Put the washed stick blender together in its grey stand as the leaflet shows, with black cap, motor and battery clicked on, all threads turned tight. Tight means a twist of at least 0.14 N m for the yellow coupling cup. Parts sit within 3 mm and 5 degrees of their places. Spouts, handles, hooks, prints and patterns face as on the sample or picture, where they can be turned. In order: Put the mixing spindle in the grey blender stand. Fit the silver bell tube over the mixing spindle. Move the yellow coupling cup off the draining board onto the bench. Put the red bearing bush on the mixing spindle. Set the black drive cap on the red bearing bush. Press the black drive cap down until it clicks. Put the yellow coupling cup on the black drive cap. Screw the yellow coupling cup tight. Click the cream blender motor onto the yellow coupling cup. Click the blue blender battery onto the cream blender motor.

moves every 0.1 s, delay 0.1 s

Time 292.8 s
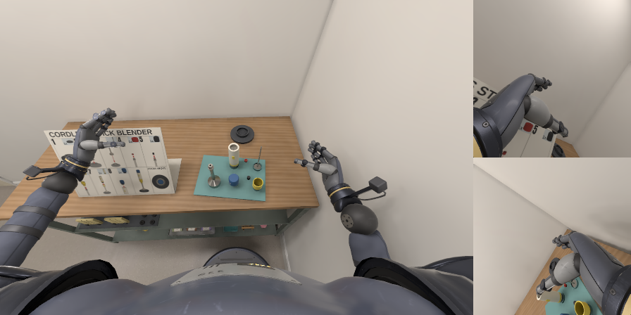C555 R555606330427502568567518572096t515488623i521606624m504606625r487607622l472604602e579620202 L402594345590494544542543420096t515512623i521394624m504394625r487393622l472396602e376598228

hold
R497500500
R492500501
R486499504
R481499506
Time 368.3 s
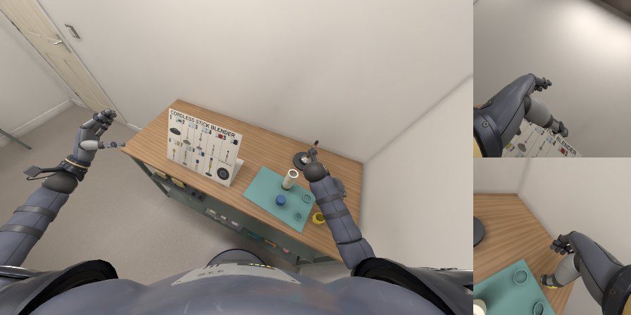C555 R594666319507600502599494492062t515508625i521585625m504585625r488586622l473588609e583628244 L402594345590494544542543420096t515512623i521394624m504394625r487393622l472396602e376598228

R498521459499505505500
R498523468499503503500
R499521480499502502500
R500516491
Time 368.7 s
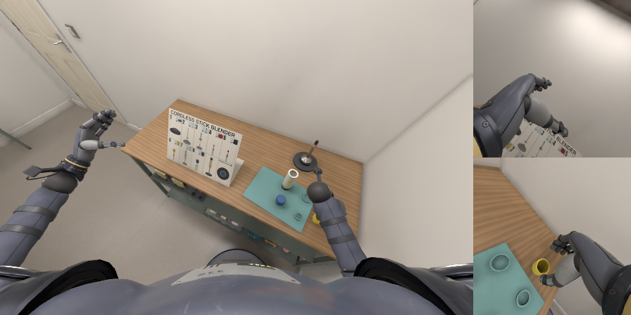C555 R592676303500600500599500485062t515508625i521585625m504585625r488586622l473588609e581628228 L402594345590494544542543420096t515512623i521394624m504394625r487393622l472396602e376598229

R500510497
R500504500
R500501500
hold
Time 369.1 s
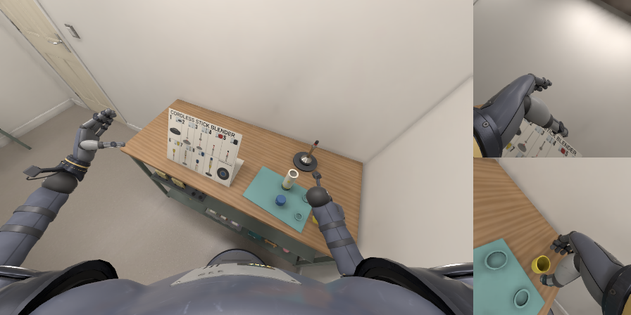C555 R592679301500600500599500485062t515508625i521585625m504585625r488586622l473588609e580628225 L402594345590494544542543420096t515512623i521394624m504394625r487393622l472396602e376598228

hold
hold
R500506501
R500512500
R500519500501500500500e499500500
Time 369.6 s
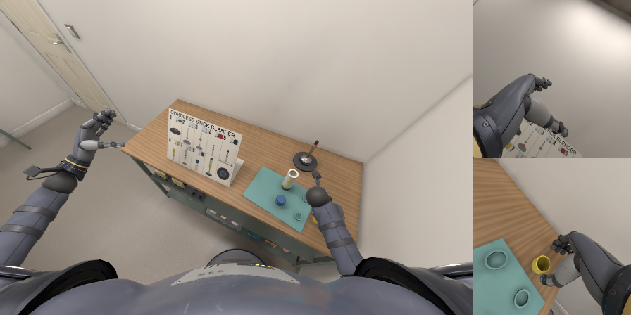C555 R592680302500600500599500485062t515508625i521585625m504585625r488586622l473588609e580628226 L402594345590494544542543420096t515512623i521394624m504394625r487393622l472396602e376598228

R500524500t500504500i500496500m500496500r500496500l500495500e499500501
R500520500i500495500m500495500r500495500l500494500
R500512500t500504500m500495500r500495500l500495500
R500505500t500504500i500495500m500495500r500495500l500495500
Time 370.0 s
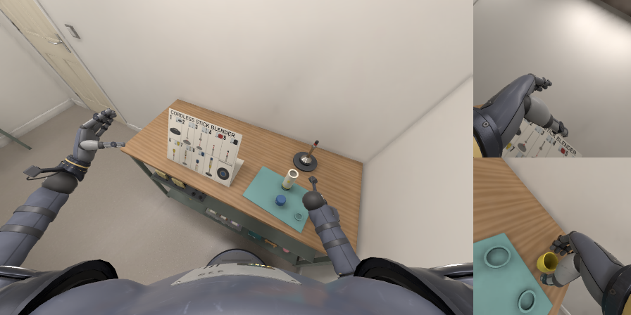C555 R592689302500600500599500485056t515511625i521582625m504582626r488583622l473583609e579628226 L402594345590494544542543420096t515512623i521394624m504394625r487393622l472396602e376598228

Rt500504500i500495500m500495500r500495500l500495500
Rt500504500i500495500m500495500r500495500l500495500
Rt500504500i501495500m500495500r500495500l500495500
Rt500504500i501495500m500495500r500495500l500495500
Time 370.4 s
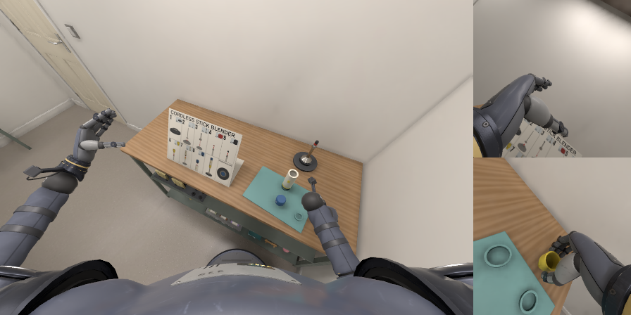C555 R592690302500600501599500485046t515515625i520576625m504576626r488577622l473577609e579629226 L402594345590494544542543420096t515512623i521394624m504394625r487393622l472396602e376598228

Rt500505500i500495500m500495500r500495500l500495500
Rt500500499i500495500m500494500r500495500l500495500
Rt500507499i500497499m500498499r500495500
Rt501522495i500491498m500496498
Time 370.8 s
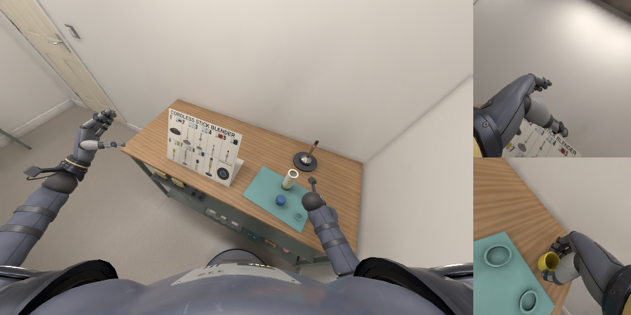C555 R592690302500600501599500485039t515517625i521571626m504571626r488570622l472571609e579629226 L402594345590494544542543420096t515512623i521394624m504394625r487393622l472396602e376598228

Rt503535490i499486496m500493497
Rt503535489i499482495m501490497
Rt503534489i499479494m501487496r500498500l500498500
hold
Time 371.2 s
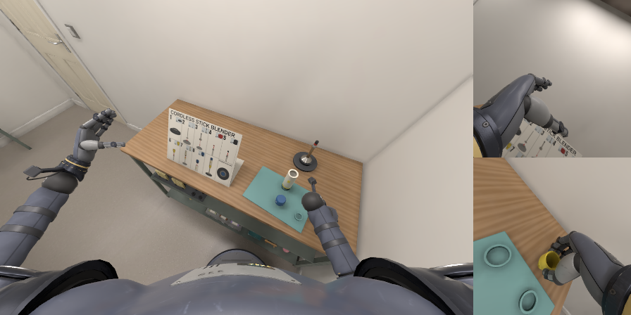C555 R592690302500600500599500485036t515522624i521572625m504572626r488567622l472569609e579629226 L402594345590494544542543420096t515512623i521394624m504394625r487393622l472396602e376598228

hold
R500495500
R501488501
R501478506500499500500
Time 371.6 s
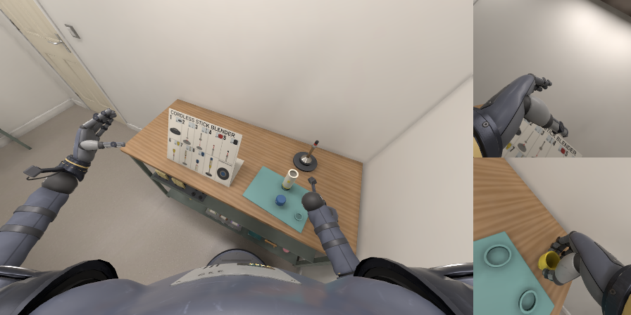C555 R592689302500600501599500485035t515521624i522572625m504572626r488565622l472567609e579629226 L402594345590494544542543420096t515512623i521394624m504394625r487393622l472396602e376598228

R501469513500496500500
R501464521500491500500
R502462527500487500500e519495519
R503462529500484500500
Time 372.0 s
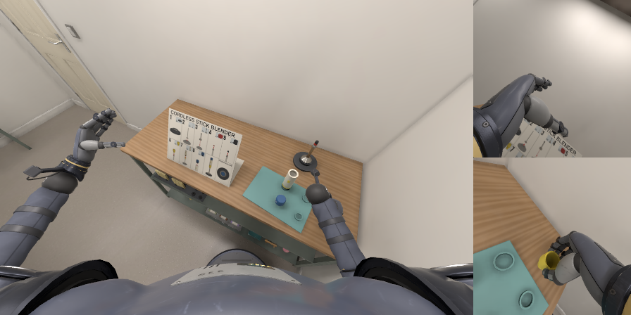C555 R593677307500600501600500492035t515521624i522572625m504572626r488565622l472567609e582628229 L402594345590494544542543420096t515512623i521394624m504394625r487393622l472396602e376598228

R503464530500482500500
R502466530500482500500
R502467530500482500500
R502468531500482500500
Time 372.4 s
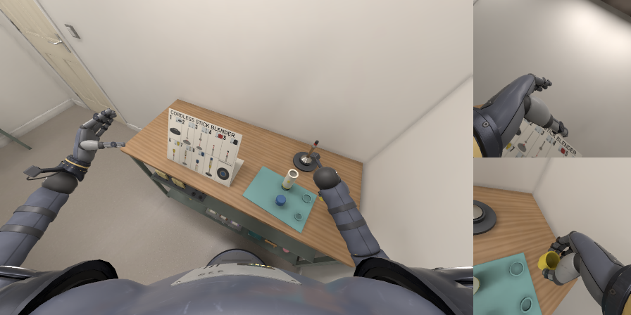C555 R594661320500600500598500517035t515521624i522572625m504572626r488565622l472567609e591625238 L402594345590494544542543420096t515512623i521394624m504394625r487393622l472396602e376598228

R502468532500482500500e519488524
R502469533500481500500
R503469533501481501500
R503470533501482501500
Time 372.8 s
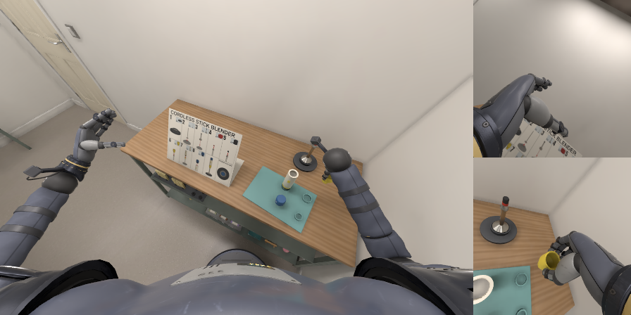C555 R595647334500600500590500545035t515521624i522572625m504572626r488565622l472567609e598620249 L402594345590494544542543420096t515512623i521394624m504394625r487393622l472396602e376598228

R503470533500482500500
R502471535500482500500
R502472536501482500500
R502475536501482500500
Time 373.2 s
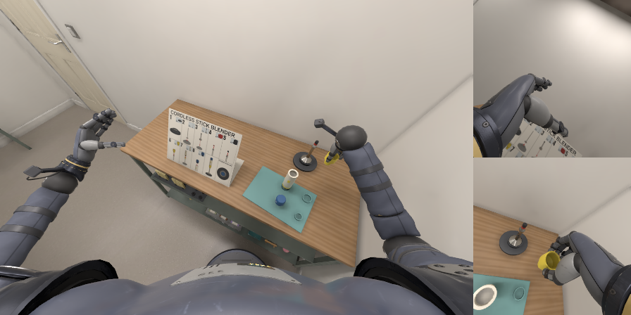C555 R596634350500600500574500568035t515521624i522572625m504572626r488565622l472567609e603614261 L402594345590494544542543420096t515512623i521394624m504394625r487393622l472396602e376598228

R503476537500482500500
R503479539500482501500
R503485540501482501500
R503494537501484500500
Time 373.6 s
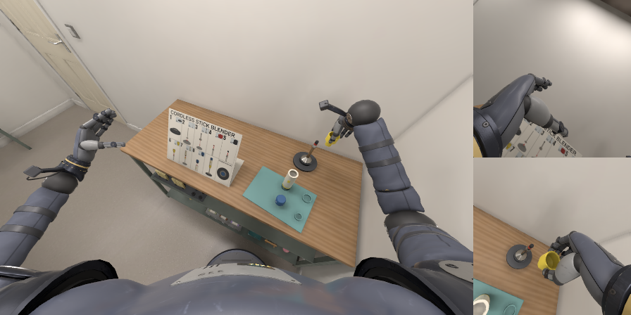C555 R597623366499600499552501585035t515521624i522572625m504572626r488565622l472567609e605606274 L402594345590494544542543420096t515512623i521394624m504394625r487393622l472396602e376598228

R502504533501487500500
R501517526501488500500
R501527519500490500500
R501534511500493500500
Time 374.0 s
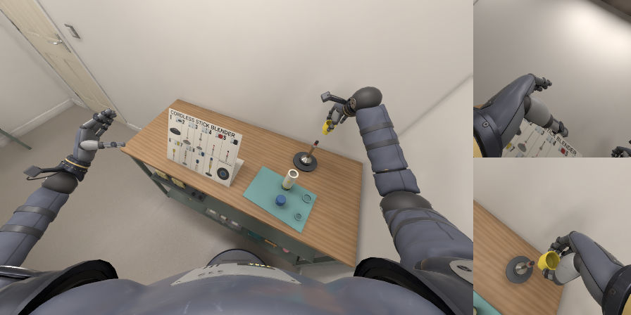C555 R598624381499600500532500595035t515521624i522572625m504572626r488565622l472567609e603602282 L402594345590494544542543420096t515512623i521394624m504394625r487393622l472396602e376598228

R500536505501495500500t504533489
R500529501
R500518500
hold
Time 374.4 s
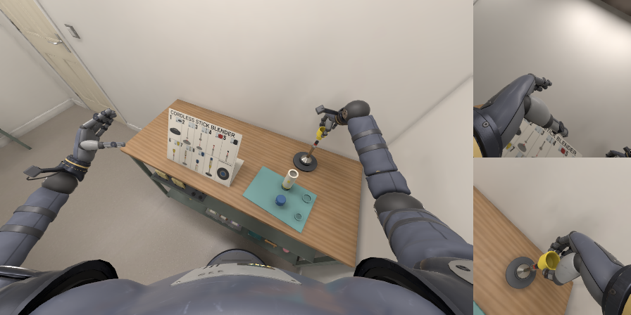C555 R598638384499600500524500597035t515521624i522572625m504572626r488565622l472567609e600604282 L402594345590494544542543420096t515512623i521394624m504394625r487393622l472396602e376598228

hold
R500501499
hold
hold
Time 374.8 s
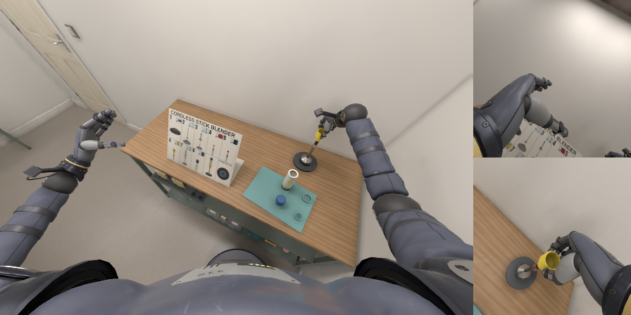C555 R598640384499600500524500597035t515521624i522572625m504572626r488565622l472567609e600605282 L402594345590494544542543420096t515512623i521394624m504394625r487393622l472396602e376598228

R500499500
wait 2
R500502499
R501505498501500499500
R501509498502500499500
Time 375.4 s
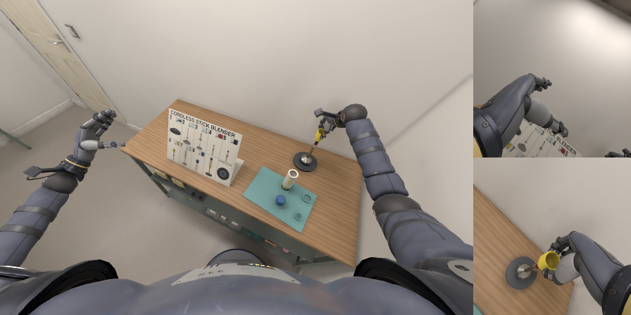C555 R598640384499600500524500597035t515521624i522572625m504572626r488565622l472567609e600605281 L402594345590494544542543420096t515512623i521394624m504394625r487393622l472396602e376598228

R501510499
R500512500
R500513500
R500513500
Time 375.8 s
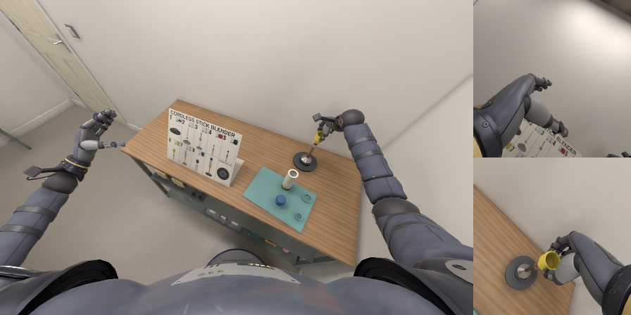C555 R599645384500600502524498597035t515521624i522572625m504572626r488565622l472567609e599607280 L402594345590494544542543420096t515512623i521394624m504394625r487393622l472396602e376598228

R500512500
R500511499500500499500
R500509500
R500505500
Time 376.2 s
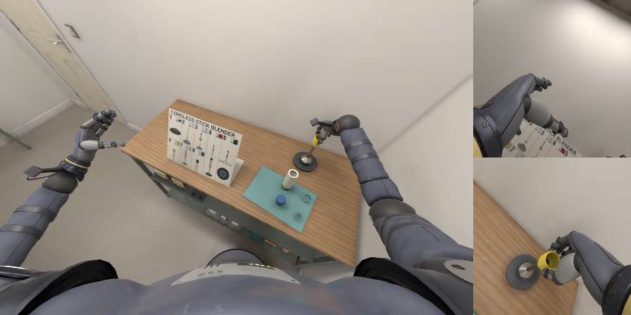C555 R599650384501600502524498597035t516521624i522572625m504572626r488565622l472567609e598608279 L402594345590494544542543420096t515512623i521394624m504394625r487393622l472396602e376598228

hold
hold
hold
hold
R500501500500508500500
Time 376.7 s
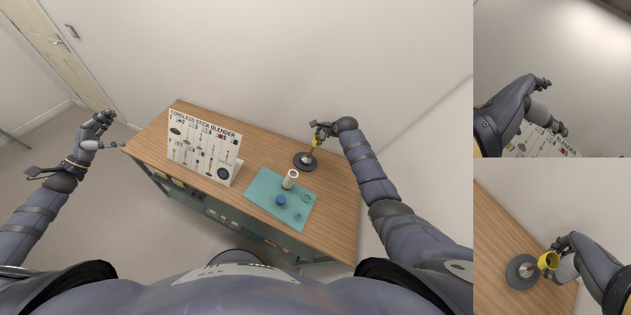C555 R599652384501600502524498597035t516521624i522572625m504572626r488565622l472567609e598608279 L402594345590494544542543420096t515512623i521394624m504394625r487393622l472396602e376598228

R500503500500518500500
R499503500500531500500e481506510
R500503501500542500500
R500504501499546500500
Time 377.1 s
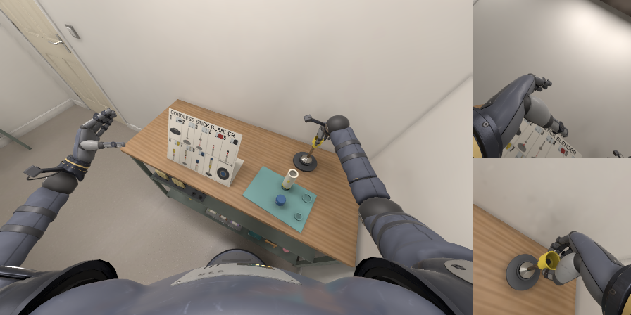C555 R599652384501600502556498583035t515522624i522572625m504572626r488565622l472567609e593610282 L402594345590494544542543420096t515512623i521394624m504394625r487393622l472396602e376598229

R500504501499547500500
R500504501499548500500
R500504500499546500500
R499504500499536499500
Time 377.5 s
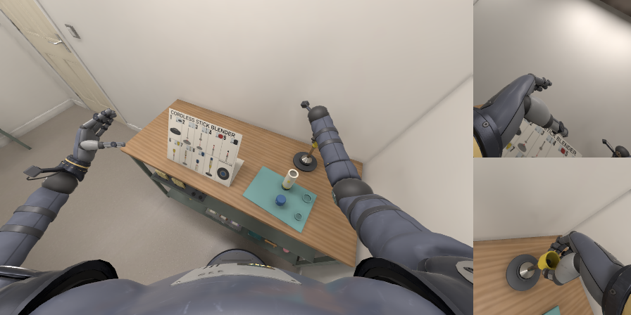C555 R599652385501600501596499526035t515522624i522572625m504572626r488565622l472567609e578607294 L402594345590494544542543420096t515512623i521394624m504394625r487393622l472396602e376598229

R499504500499524499500i498478493m501486495
R500504499500512500500
R500504499
hold
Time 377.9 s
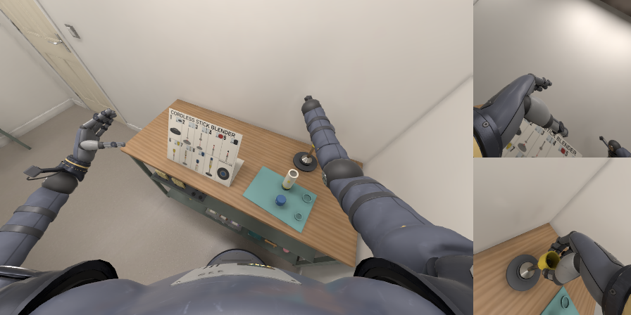C555 R599652385502600500600498496035t515521624i521572625m504572625r488565622l472567609e570598304 L402594345590494544542543420096t515512623i521394624m504394625r487393622l472396602e376598228

hold
R499502500t503525493i499484496m501490497
R499500500t501509498i500494499m500496499
R500500500t500499500i500501500m500501500r500501500l500501500
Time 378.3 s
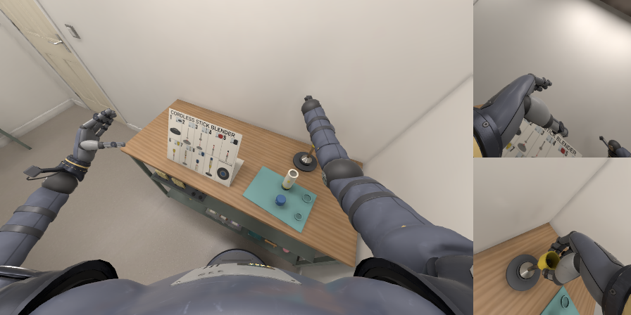C555 R599652385502600500600498496036t516521624i521572625m504572625r488565622l472567609e570598304 L402594345590494544542543420096t515512623i521394624m504394625r487393622l472396602e376598228

R501500500499499500500t500498500i500502500m500502500r500503500l500503500
R500500499500492500500t500498500i500503500m500503500r500504500l500504500
R500500500500483500500t500497500i500504500m500504500r500505500l500505500
R500500499500469500500t500492500i499509500m500509500r500514500l501512500e524524472
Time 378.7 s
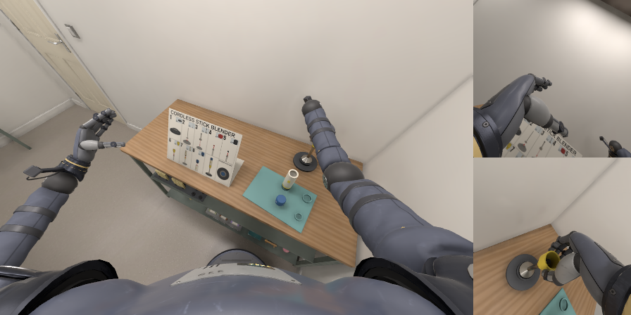C555 R599652384502600500600498505042t516518624i522575625m504575626r488568622l472570609e571600303 L402594345590494544542543420096t515512623i521394624m504394625r487393622l472396602e376598228

R500499499500458501500t500494500i499507500m500506500
R500500498500453501500i500503500l500508500
R500500499500452500500l500504500
R500500499501452500500i500499500
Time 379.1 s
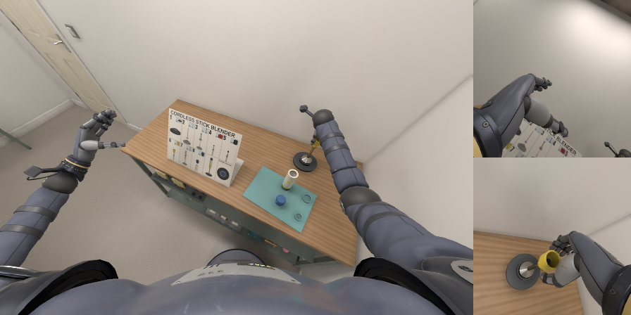C555 R599652384502600500578499563055t516512624i521582626m504582626r488581622l473582609e583609289 L402594345590494544542543420096t515512623i521394624m504394625r487393622l472396602e376598228

R500499499501451501500l500501500
R501499499500451501500
R502499500500453501500
R502499500501455501500
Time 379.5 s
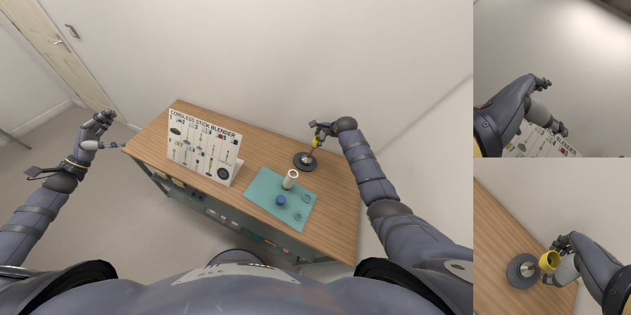C555 R599652383501600501515499599055t516512624i521582626m504582626r488581622l473584609e597608279 L402594345590494544542543420096t515512623i521394624m504394625r487393622l472396602e376598228

R502499500501457501500
R502499500500458501500e507479518
R502499501500459501500
R501499501501463501500t499506500i500495500m500495500r500495500l500496500
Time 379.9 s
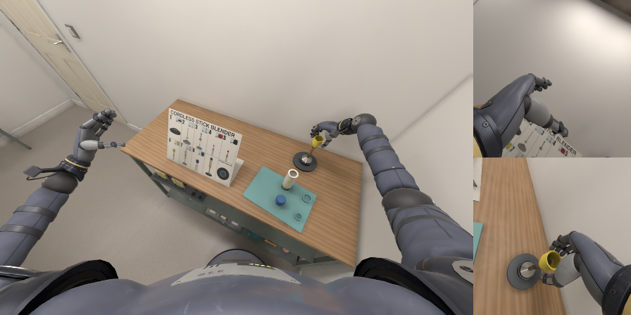C555 R599652383500600501452499588055t516512624i521582626m504582626r488581622l473584609e603600284 L402594345590494544542543420096t515512623i521394624m504394625r487393622l472396602e376598228

R499499500501471501500
R500499500500482500500i500495500m500494500r500495500l500496500
R501499500500492499500t500504500i500495500m500494500r500495500l500496500
Ri500494500m500494500r500495500l500496500
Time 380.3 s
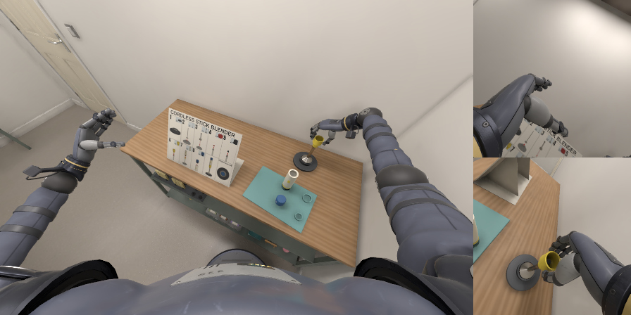C555 R599651383498600501423498564044t515517624i521576626m504576626r488576622l473579609e599591295 L402594345590494544542543420096t515512623i521394624m504394625r487393622l472396602e376598228

R501500499500500500500t500504500i500494500m500494500r500495500l500496500
Rt500499500i500494500m500500499r500495500l500496500
Rt501511499i500495499m500497499r500495500l500493500
R500501500500504500500t502526494i500489497m500494498
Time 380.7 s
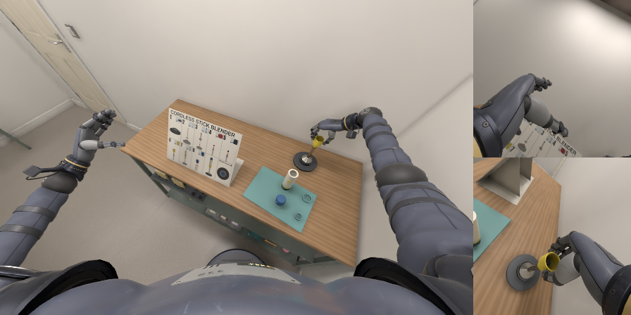C555 R599651383499600502423498564040t515517624i521571626m504572625r488569622l472574609e598591296 L402594345590494544542543420096t515512623i521394624m504394625r487393622l472396602e376598228

R500502500500511500500t503530492i499487496m500492498
R500503499500521500500t502524494i499487497
R500503499500533500500t503527492i499483496m501488497r499498500l500497500
R500503499500540500500t503530491i499480495m501487497e509522469
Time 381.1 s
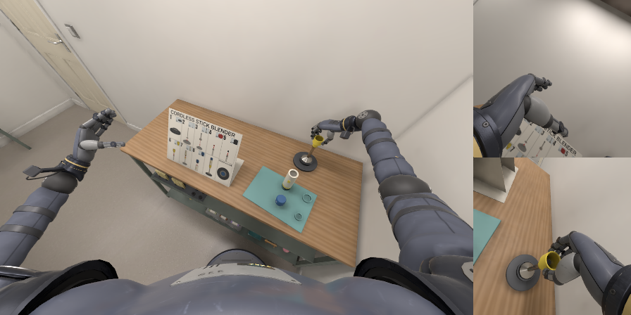C555 R599652384499600502440498580036t515521624i521572626m503573626r488567622l472569609e601595290 L402594345590494544542543420096t515512623i521394624m504394625r487393622l472396602e376598228

R500503500500542500500t504534489i499479494m501486496r500498500
R499504500500542500500
R499504500499543500500t504534488
R499504501499545500500
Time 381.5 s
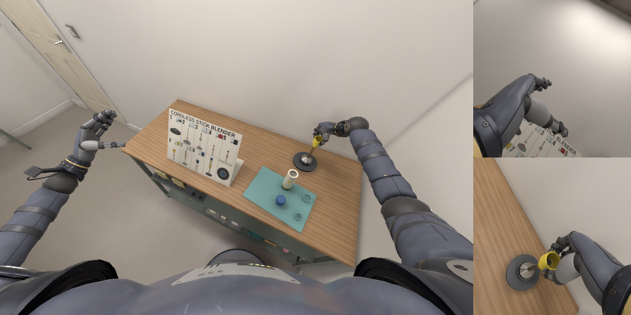C555 R599652384500600502499498600036t515522624i521572626m504573626r488565622l472566609e603603280 L402594345590494544542543420096t515512623i521394624m504394625r487393622l472396602e376598229

R500505501500547500500
R500505500500548500500
R500505500499549500500
R500505501498549500500
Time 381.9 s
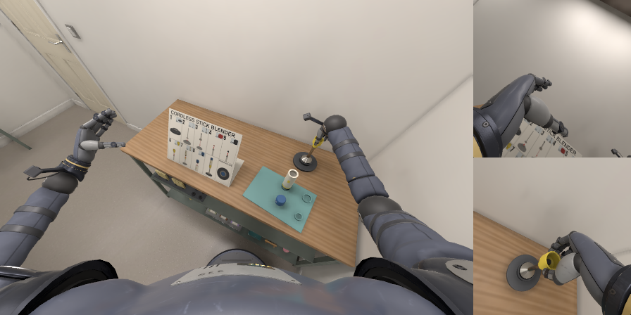C555 R599652384501600503564498577035t515522624i521572626m504573626r488564622l472566609e593610282 L402594345590494544542543420096t515512623i521394624m504394625r487393622l472396602e376598229

R500505501498549499500
R500505500499549499500
R500504499499540500500
R500504499499528500500
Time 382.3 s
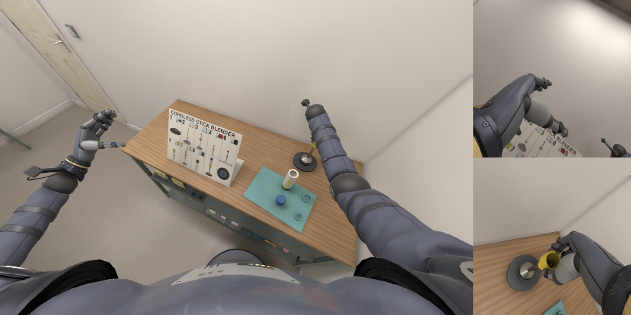C555 R599652385502600501599498516035t515522624i521572626m504573626r488564622l472566609e576605297 L402594345590494544542543420096t515512623i521394624m504394625r487393622l472396602e376598228

R500504498499516500500
hold
hold
R499504499
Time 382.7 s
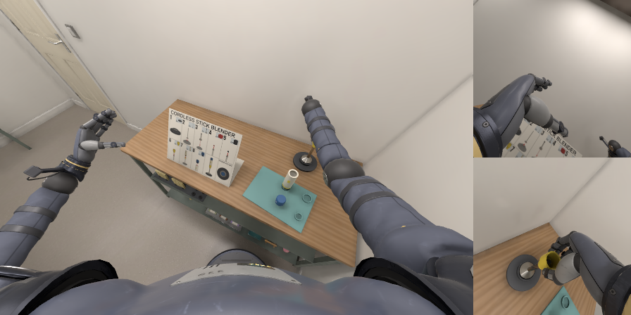C555 R599652385502600501600498496035t515522624i521572626m504573626r488564622l472566609e571598304 L402594345590494544542543420096t515512623i521394624m504394625r487393622l472396602e376598229

Rt502530490i500481495m501487496
R499503499t501514497i500491498m500494498
R500500499t500499500i499500500m500501500
Rt500499500i499502500m500502500r500502500l500502500
R500500500t500498500i500503500m500503500r500504500l500504500
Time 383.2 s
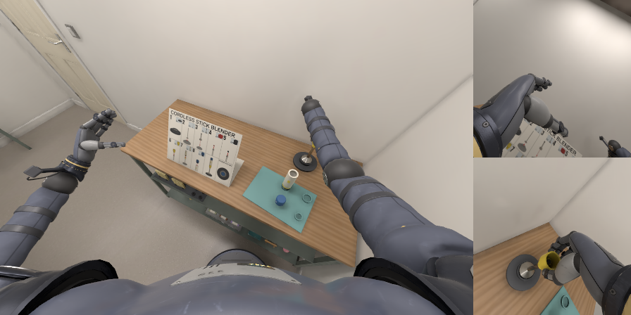C555 R599652384502600500600498496038t515520624i521572626m504573626r488564622l472566609e571598304 L402594345590494544542543420096t515512623i521394624m504394625r487393622l472396602e376598228

R499500500500494500500t500497500i500504500m500504500r500505500l500505500
R499500500500486500500t500491500i500509500m500508500r500513500l500515500
R500500499500474500500t500493500m500505500r500514500
R500499499500461500500t500496500i500503500r500510500e530526466
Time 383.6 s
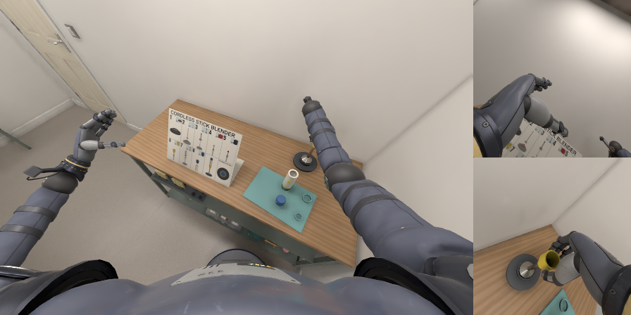C555 R599652384502600500600498506048t515516624i521578626m504579626r488572622l472575610e572601301 L402594345590494544542543420096t515512623i521394624m504394625r487393622l472396602e376598228

R501500498500454500500
R501500498500452500500l500501500
R500500499500451501500t500501500
R500500499500451501500
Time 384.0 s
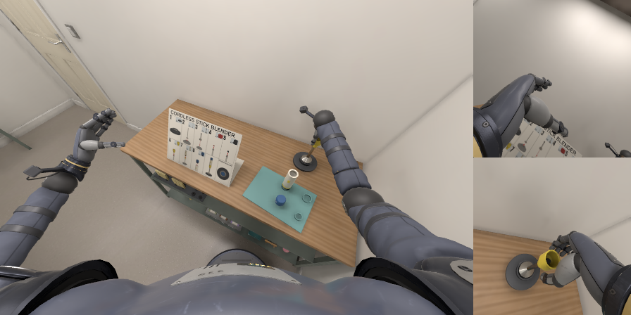C555 R599652384502600501575498566055t515512624i521582626m504582626r488582622l472583609e586610287 L402594345590494544542543420096t515512623i521394624m504394625r487393622l472396602e376598228

R500499500501452501500
R500499500501452501500
R502499499500454501500
R502499500501457501500
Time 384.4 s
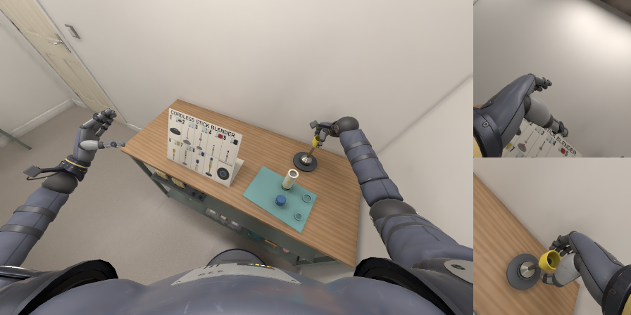C555 R598652384501600501511499599054t515512624i521582626m504582626r488582622l472584610e600607279 L402594345590494544542543420096t515512623i521394624m504394625r487393622l472396602e376598228

R502500501501458501500e508479516
R502500500500459500500
R502498501500461501500t500505500i500495499m500494499r500495500l500496500
R500498501500469501500
